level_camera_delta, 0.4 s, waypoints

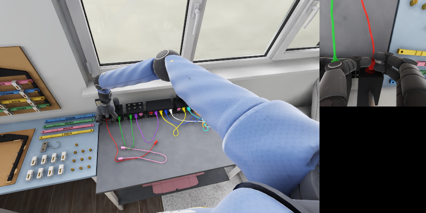R -341 913 648, -15 98 -9, -95 -17 -26, 3, tips 0 -14 157, 15 10 161, -15 13 161. Base. Head -16 49. Camera 962, 3 75 66, 100 -4 0

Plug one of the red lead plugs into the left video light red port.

R498501515499502500497t500519488i500482489m500481489 B500500500
